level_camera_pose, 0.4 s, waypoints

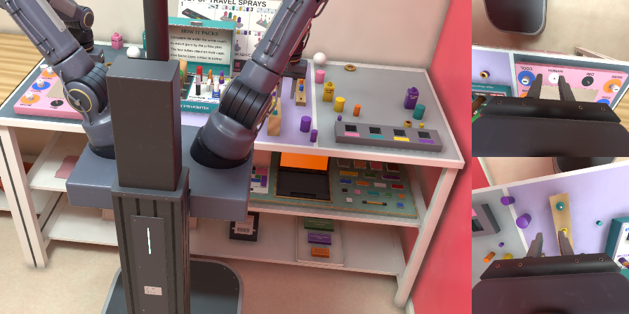R 202 846 1462, 0 100 1, -99 0 16, 31. L -429 822 1428, 0 100 0, -100 0 8, 32. Base. Camera 1749, 3 61 80, 100 -5 0
R551711616500600501401500516031 L393705607500600500400500508032 B500500500

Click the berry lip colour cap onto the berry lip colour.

R572717596500600500402500518031
